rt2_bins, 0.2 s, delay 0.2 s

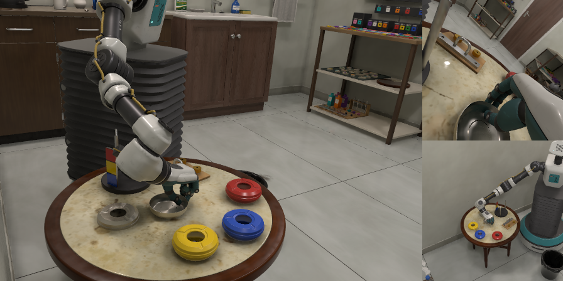R 456 -480 523, 9 24 -97, 35 90 26, 6, tips 15 37 124, 24 57 125, 6 57 125, -10 40 66, -21 39 60. Base. Camera 791 -1237 1030, -30 87 -38, 93 35 6

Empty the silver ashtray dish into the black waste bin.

0 128 128 128 128 128 128 255 128 130 128 129 128 128 128 127 128 128 128 128 128 128 128 128 128 128
